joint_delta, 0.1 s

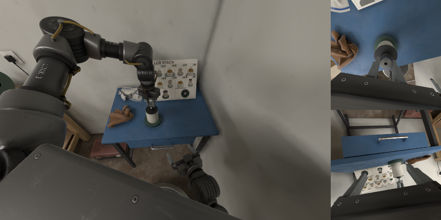R joints -24 -1 -32 130 -5 -49 -13, 346 19 870, 67 57 -47, -65 76 0, 110. L joints 105 31 -115 102 -70 9 -27, 528 245 969, 0 0 -100, -12 -99 0, 30. Torso joints 763. Base. Head 18 50. Camera 123 24 1455, 61 20 -77, 31 -95 0

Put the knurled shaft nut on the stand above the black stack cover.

L498500499499501498500494 B500500500
